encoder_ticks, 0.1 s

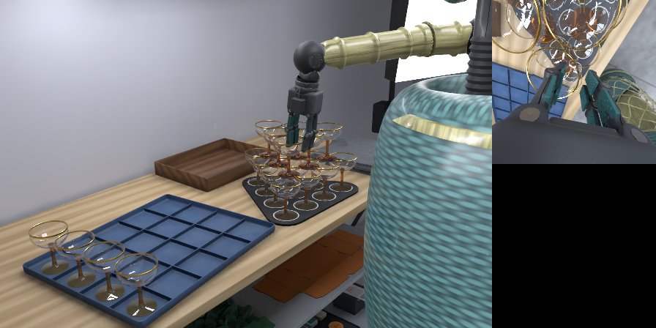R joints 131 62 59 125 -77 -81 -41, 605 -280 218, 12 2 -99, -98 -16 -12, 36. Torso joints 565. Camera -215 770 631, 66 -67 -34, -72 -69 -3
3540,2754,2721,3469,1174,1130,1578,36,565

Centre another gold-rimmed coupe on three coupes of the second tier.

3545,2753,2723,3467,1180,1126,1576,36,565
